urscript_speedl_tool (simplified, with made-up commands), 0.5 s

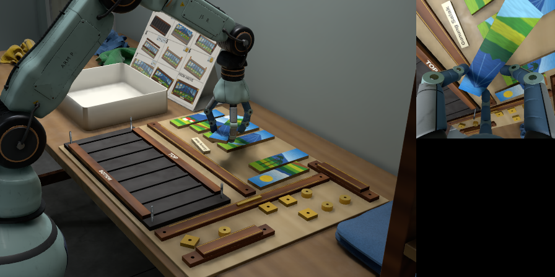R 67 664 1440, -2 100 0, 91 2 -41, 62, tips 0 -42 147, 32 19 146, -32 19 146. Base. Camera 1561, 1 43 90, 100 -2 0

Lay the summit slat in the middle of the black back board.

speedl(in_tool([-0.078, -0.119, 0.002, -0.04, -0.07, -1.91]), a=5)
rq_move(171)
set_thumb([0.000, 0.000, 0.000])
set_index([0.000, 0.000, 0.000])
set_middle([0.000, 0.000, 0.000])
set_base([0.000, 0.000, 0.000])
